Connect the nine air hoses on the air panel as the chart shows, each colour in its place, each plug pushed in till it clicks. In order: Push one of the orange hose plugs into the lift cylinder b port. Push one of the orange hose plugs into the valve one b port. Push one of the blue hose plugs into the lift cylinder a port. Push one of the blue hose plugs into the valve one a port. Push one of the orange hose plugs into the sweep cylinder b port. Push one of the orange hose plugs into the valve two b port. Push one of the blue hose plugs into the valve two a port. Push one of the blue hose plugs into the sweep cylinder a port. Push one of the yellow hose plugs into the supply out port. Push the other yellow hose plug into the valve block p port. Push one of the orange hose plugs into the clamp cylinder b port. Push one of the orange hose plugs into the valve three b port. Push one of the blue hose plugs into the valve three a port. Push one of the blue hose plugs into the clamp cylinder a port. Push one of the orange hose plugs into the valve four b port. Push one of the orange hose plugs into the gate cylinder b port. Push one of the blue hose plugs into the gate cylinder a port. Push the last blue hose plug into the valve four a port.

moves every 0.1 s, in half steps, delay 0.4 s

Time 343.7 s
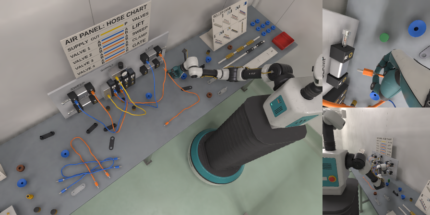C564 R545835474411542483535587535000t517536606i519553608m507545562r490543555l478542551e656804458

Rt501508496i501492496r500501500
Rt501506497i501493497
R499498503t501507497
R496502511
R493504519
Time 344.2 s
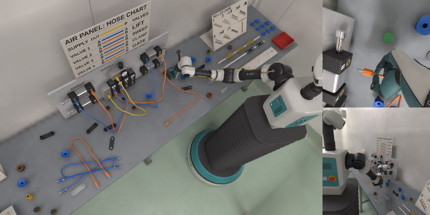C564 R542840476413545483539587531000t517536606i519553608m507545562r490543555l478542551e652802456

R494504520
R493500519
R494498516
R493498514
R493496512
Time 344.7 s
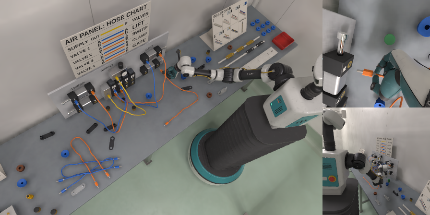C564 R541841478413546483539587531000t517536607i519553609m507545562r490543556l478542551e650801456

R494496510
R496496506
R497496504
hold
hold
